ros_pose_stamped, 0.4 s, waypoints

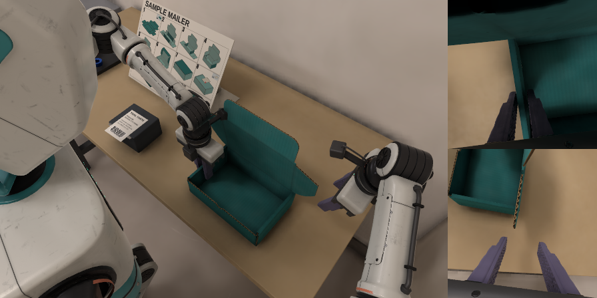R 566 -239 160, 13 32 -94, 97 16 19, 56. L 418 69 41, 8 3 -100, 16 -99 -1, 19. Base. Camera 144 -365 790, 39 49 -78, 78 -62 0
right_pose: {position: {x: 0.5658, y: -0.2389, z: 0.1599}, orientation: {x: -0.626, y: -0.760, z: -0.168, w: 0.052}}
right_gripper: {position: 0.0558}
left_pose: {position: {x: 0.4176, y: 0.0690, z: 0.0406}, orientation: {x: -0.996, y: -0.081, z: -0.041, w: 0.010}}
left_gripper: {position: 0.0191}
base: {forward: 0.0000, left: 0.0000, turn_left: 0.000}

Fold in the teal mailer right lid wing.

right_pose: {position: {x: 0.6030, y: -0.2160, z: 0.1659}, orientation: {x: -0.616, y: -0.755, z: -0.203, w: 0.091}}
left_pose: {position: {x: 0.4496, y: 0.0739, z: 0.0405}, orientation: {x: -0.996, y: -0.081, z: -0.039, w: 0.003}}
left_gripper: {position: 0.0001}
base: {forward: -0.0001, left: 0.0002, turn_left: 0.001}
